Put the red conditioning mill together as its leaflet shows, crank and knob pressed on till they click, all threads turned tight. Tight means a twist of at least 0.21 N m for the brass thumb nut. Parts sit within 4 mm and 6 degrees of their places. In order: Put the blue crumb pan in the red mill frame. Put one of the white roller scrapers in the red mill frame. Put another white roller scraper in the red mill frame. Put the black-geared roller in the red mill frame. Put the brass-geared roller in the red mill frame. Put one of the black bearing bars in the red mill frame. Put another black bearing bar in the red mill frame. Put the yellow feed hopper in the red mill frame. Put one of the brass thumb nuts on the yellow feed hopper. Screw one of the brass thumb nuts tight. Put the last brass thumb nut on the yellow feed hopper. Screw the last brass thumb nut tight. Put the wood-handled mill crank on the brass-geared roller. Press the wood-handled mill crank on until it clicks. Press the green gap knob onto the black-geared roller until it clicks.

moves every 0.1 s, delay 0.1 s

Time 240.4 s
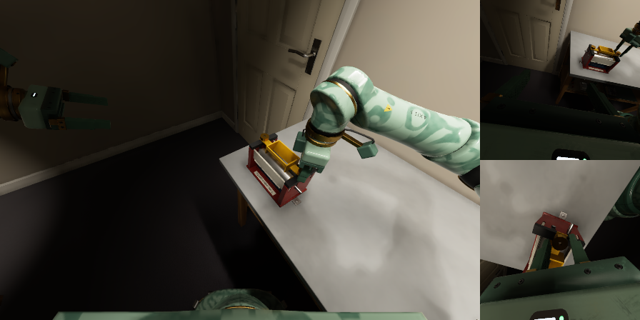C551 R542591313500600500482500402036e608551288 L416562341578544545550499413111e363545244 E500550

R501499499500440500500
R500499499499440500500
R500499500499441500500
R500499500500441500500
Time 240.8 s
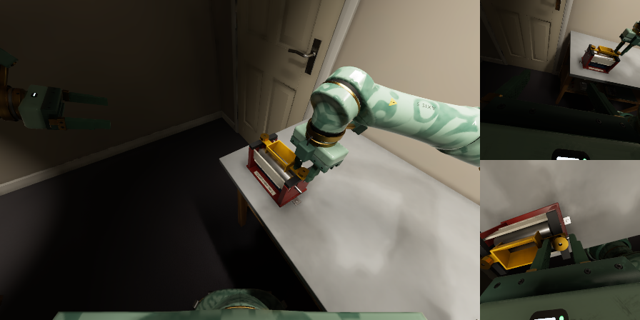C551 R542591313501600500564500423036e609544288 L416562341578544545550499413111e363545244 E500550

R500499500500441501500
R501499500499440501500
R501499500499440500500
R500499499500441500500
